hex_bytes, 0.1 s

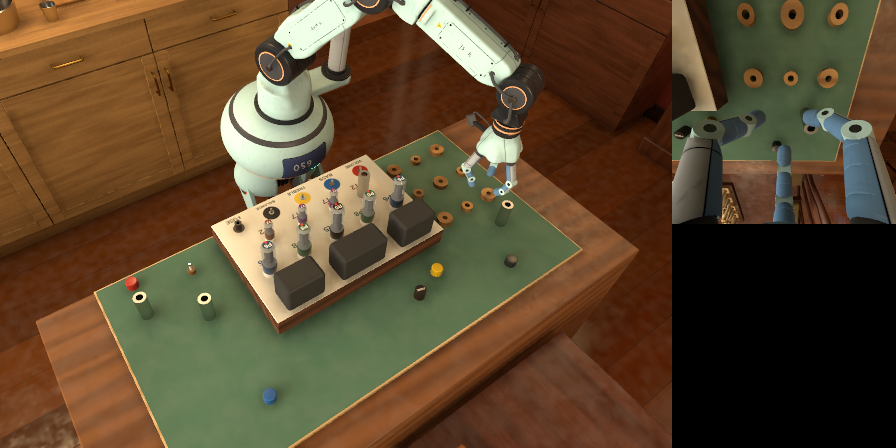R 366 850 847, -1 100 0, 100 1 8, 50, tips 0 -32 146, 29 17 147, -28 17 147. Base. Camera 999, 2 77 64, 100 -3 0

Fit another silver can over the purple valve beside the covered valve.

7D78DF875800800800A5E800800800800800800800800800800800800
